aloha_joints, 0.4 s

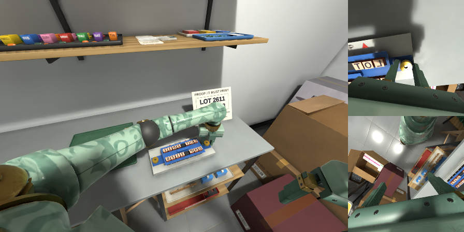R joints 109 55 -80 138 -114 121 -137, 328 -199 1057, -1 0 -100, 0 100 0, 110. L joints 71 4 -62 60 92 -117 -70, 572 45 843, 0 0 -100, 40 -91 0, 37. Torso joints 299. Base. Head 26 40. Camera 158 37 1344, 69 33 -64, 43 -90 0
[1.232, 0.078, -1.086, 1.049, 1.613, -2.042, -1.224, 0.34, 1.899, 0.952, -1.397, 2.401, -1.986, 2.113, -2.388, 1.00, 0.299, 0.000, 0.000, 0.000, 0.449, 0.700]

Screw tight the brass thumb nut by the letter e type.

[1.255, 0.085, -1.131, 1.043, 1.642, -2.016, -0.314, 0.34, 1.899, 0.953, -1.397, 2.401, -1.986, 2.113, -2.389, 1.00, 0.299, 0.000, 0.000, 0.000, 0.448, 0.700]
